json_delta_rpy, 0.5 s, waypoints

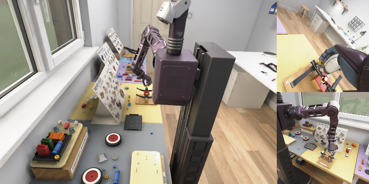R 148 -503 110, -4 -9 -100, -90 -43 8, 14, tips 13 27 104, 20 53 105, 5 53 105, -9 36 47, -18 35 42. Base. Camera 166 685 734, 3 -86 -50, -100 -6 3

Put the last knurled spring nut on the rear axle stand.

{"arm": {"position": {"x": -0.8, "y": -0.3, "z": -12.0}, "rotation": {"roll": 0.1, "pitch": -0.2, "yaw": 0.2}, "grip": 0.00, "thumb": {"thumb_x": -0.1, "thumb_y": 9.2, "thumb_z": -2.6}, "index": {"index_x": -0.6, "index_y": -2.9, "index_z": -1.3}, "middle": {"middle_x": -0.1, "middle_y": -5.3, "middle_z": -2.0}, "ring": {"ring_x": -0.1, "ring_y": 0.2, "ring_z": -0.3}, "little": {"little_x": 0.3, "little_y": 0.0, "little_z": 0.0}}, "base": {"forward": 0.1, "left": 0.0, "turn_left": 0.0}}
